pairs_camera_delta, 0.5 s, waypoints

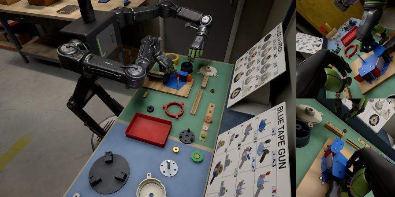R 118 -149 1166, 9 72 69, 87 28 -41, 16, tips 17 25 107, 17 68 108, 6 44 64, -10 42 57, -22 41 52. L 258 -226 1131, -6 85 52, 48 -44 76, 7, tips 14 -36 124, 24 -58 125, 6 -57 125, -10 -40 66, -21 -39 59. Base. Camera 799, -7 -71 -70

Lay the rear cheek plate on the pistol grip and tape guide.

R: position x=-4 y=+2 z=+2 rotation rx=+0.0 ry=+0.1 rz=+1.2 grip=-15 thumb thumb_x=+0 thumb_y=+4 thumb_z=-2 index index_x=+1 index_y=-3 index_z=-1 middle middle_x=+0 middle_y=+0 middle_z=+0 ring ring_x=+0 ring_y=+0 ring_z=+0 little little_x=+0 little_y=+0 little_z=+0 | L: position x=+0 y=+0 z=+0 grip=+1 thumb thumb_x=+0 thumb_y=+0 thumb_z=+0 index index_x=+0 index_y=+0 index_z=+0 middle middle_x=+0 middle_y=+0 middle_z=+0 little little_x=+0 little_y=+0 little_z=+0 | base forward=+0 left=+0 turn_left=+0.0
